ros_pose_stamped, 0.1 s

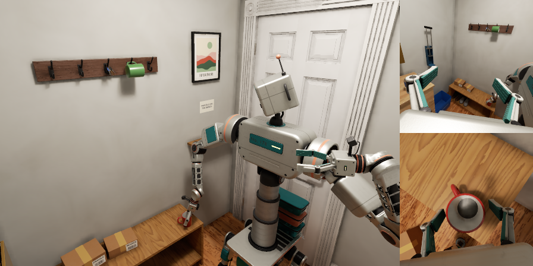R 263 -547 56, 24 -24 -94, -72 -70 0, 119. L 374 301 949, 49 -87 -9, -87 -49 -8, 144. Camera 1151 666 1350, -60 -71 -35, -76 65 0
right_pose: {position: {x: 0.2634, y: -0.5466, z: 0.0555}, orientation: {x: 0.907, y: -0.383, z: 0.160, w: 0.065}}
right_gripper: {position: 0.1189}
left_pose: {position: {x: 0.3745, y: 0.3012, z: 0.9495}, orientation: {x: 0.621, y: -0.398, z: 0.597, w: 0.315}}
left_gripper: {position: 0.1440}

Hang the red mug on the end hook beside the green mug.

right_pose: {position: {x: 0.2637, y: -0.5470, z: 0.0556}, orientation: {x: 0.907, y: -0.383, z: 0.160, w: 0.066}}
right_gripper: {position: 0.0789}
left_pose: {position: {x: 0.3745, y: 0.3012, z: 0.9494}, orientation: {x: 0.621, y: -0.398, z: 0.597, w: 0.315}}
